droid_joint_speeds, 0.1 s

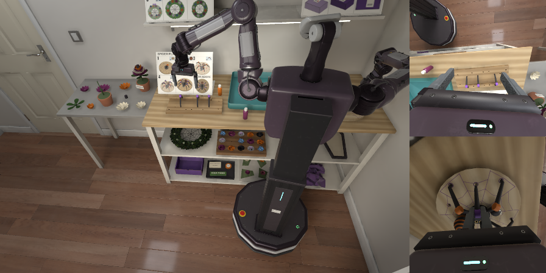R joints 102 48 -126 62 -65 29 26, 572 -403 98, 2 18 -98, -99 15 1, 13. L joints 156 8 93 113 40 51 126, 192 588 319, 0 0 -100, 0 100 0, 110. Torso joints 731. Base. Camera -766 145 1031, 63 24 -74, 28 -96 -7

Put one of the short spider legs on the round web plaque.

[-0.16, -0.01, 0.19, -0.11, -0.08, -0.07, -0.10, 1.00, 0.02, -0.02, -0.01, -0.01, 0.01, 0.03, 0.01, 0.00, -0.012, 0.000, 0.000, 0.00]
